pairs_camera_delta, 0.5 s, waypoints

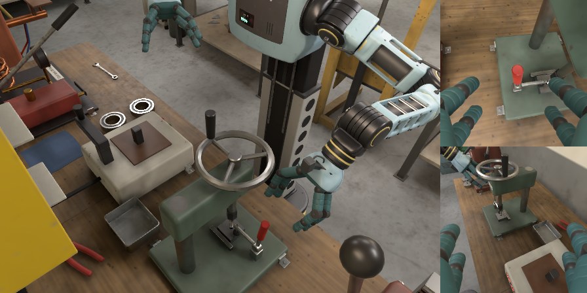R -121 -263 827, 21 95 -23, -96 16 -23, 112, tips 19 -66 131, 19 66 131, -19 66 131, -19 -66 131. L 140 126 682, -57 75 34, -52 -65 55, 74, tips 19 45 131, 19 -45 131, -19 -45 131, -19 45 131. Camera 1646, 0 -70 -71

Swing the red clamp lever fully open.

R: position x=+0 y=+0 z=+0 rotation rx=-0.1 ry=+0.0 rz=-0.1 | L: position x=-26 y=+26 z=+2 rotation rx=-1.9 ry=-0.6 rz=-6.1 grip=+1 index index_x=+0 index_y=+0 index_z=+0 middle middle_x=+0 middle_y=+0 middle_z=+0 ring ring_x=+0 ring_y=+0 ring_z=+0
